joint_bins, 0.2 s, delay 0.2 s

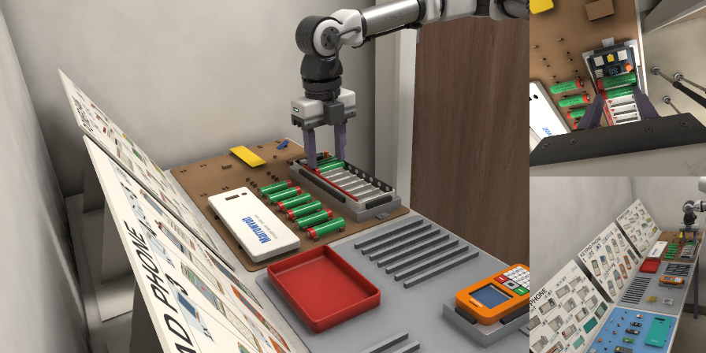R joints 97 94 -94 121 -88 85 -90, 573 -244 56, -1 0 -100, -91 -42 0, 52. Torso joints 609. Base. Camera 670 556 405, 3 -90 -43, -99 2 -10

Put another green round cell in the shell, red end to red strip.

105 128 127 107 129 129 129 173 128 128 128 128
